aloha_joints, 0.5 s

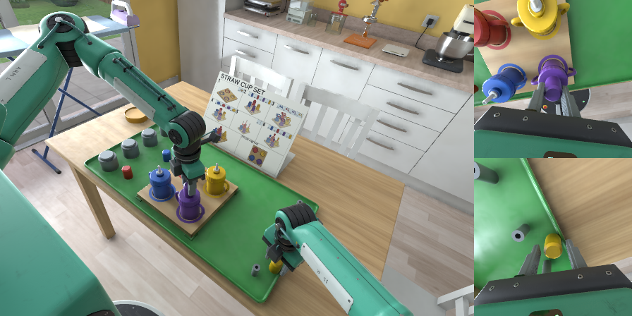R joints 96 58 -109 118 -94 76 -106, 498 -281 42, 0 0 -100, -24 -97 0, 48. L joints 115 21 -112 114 108 -70 65, 470 30 151, 0 0 -100, -34 -94 0, 30. Torso joints 512. Base. Camera 131 -329 721, 63 39 -67, 60 -80 10
[2.013, 0.375, -1.947, 1.986, 1.882, -1.230, 1.134, 0.28, 1.684, 1.016, -1.906, 2.061, -1.634, 1.332, -1.851, 0.43, 0.512, 0.000, 0.000, 0.000]

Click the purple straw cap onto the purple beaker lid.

[2.012, 0.374, -1.946, 1.984, 1.884, -1.231, 1.132, 0.15, 1.682, 1.016, -1.907, 2.060, -1.636, 1.330, -1.852, 0.43, 0.512, 0.000, 0.000, 0.000]
